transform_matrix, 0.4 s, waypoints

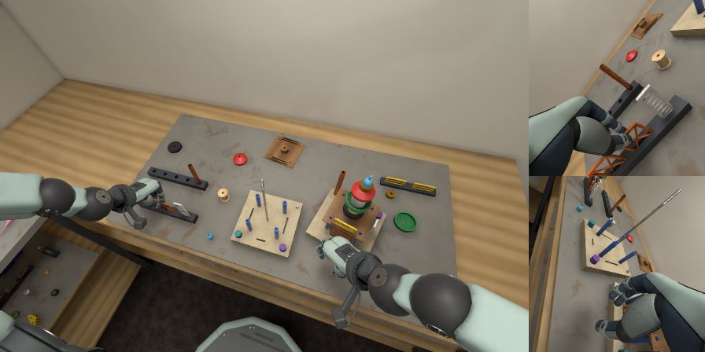R 390 -143 93, 0 0 -100, 71 71 0, 32, tips 13 17 105, 20 62 105, 5 62 105, -8 34 55. L 415 332 81, 3 0 -100, -100 -1 -3, 0, tips 13 -32 105, 14 -44 106, 6 -37 60, -8 -34 54. Base. Camera 219 -87 675, 50 23 -83, 32 -94 -7
right matrix: -0.705 0.709 -0.001 0.390 0.709 0.705 -0.001 -0.143 -0.001 -0.001 -1.000 0.093; gripper: 0.032; thumb: 0.013 0.017 0.105; index: 0.020 0.062 0.105; middle: 0.005 0.062 0.105; ring: -0.008 0.034 0.055
left matrix: 0.006 -0.999 0.033 0.415 -1.000 -0.006 0.001 0.332 -0.001 -0.033 -0.999 0.081; gripper: 0.000; thumb: 0.013 -0.032 0.105; index: 0.014 -0.044 0.106; middle: 0.006 -0.037 0.060; ring: -0.008 -0.034 0.054
base: 0.000 0.000 0.000

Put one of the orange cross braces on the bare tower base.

right matrix: -0.705 0.709 0.000 0.390 0.709 0.705 0.000 -0.143 0.000 -0.001 -1.000 0.093; index: 0.020 0.061 0.105
left matrix: 0.006 -0.999 0.033 0.416 -1.000 -0.006 0.001 0.332 0.000 -0.033 -0.999 0.085; thumb: 0.014 -0.040 0.102; index: 0.015 -0.036 0.103; middle: 0.006 -0.037 0.056; ring: -0.008 -0.034 0.051
